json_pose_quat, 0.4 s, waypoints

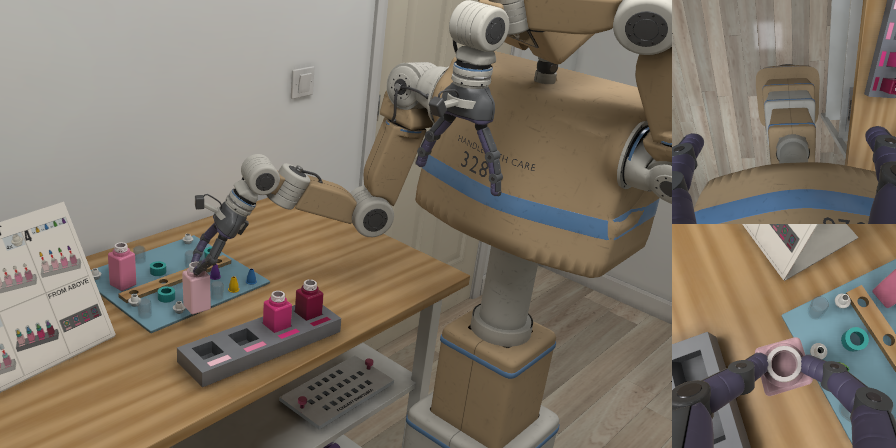R 416 -499 161, 47 -28 -84, -50 -86 0, 22, tips 0 -20 146, 0 20 146. L 283 19 509, 0 0 -100, 0 -100 0, 126, tips 0 75 146, 0 -74 147. Base. Camera 1285 671 973, -67 -60 -44, -70 72 7
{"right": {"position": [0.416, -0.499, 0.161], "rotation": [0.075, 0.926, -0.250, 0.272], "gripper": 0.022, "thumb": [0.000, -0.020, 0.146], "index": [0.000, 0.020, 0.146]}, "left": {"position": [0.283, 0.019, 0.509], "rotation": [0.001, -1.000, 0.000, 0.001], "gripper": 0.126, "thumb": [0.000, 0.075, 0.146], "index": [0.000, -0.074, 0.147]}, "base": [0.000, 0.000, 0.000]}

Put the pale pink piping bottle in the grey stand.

{"right": {"position": [0.462, -0.408, 0.158], "rotation": [0.064, 0.932, -0.223, 0.278], "gripper": 0.008, "thumb": [0.000, -0.009, 0.142], "index": [0.000, 0.004, 0.141]}}
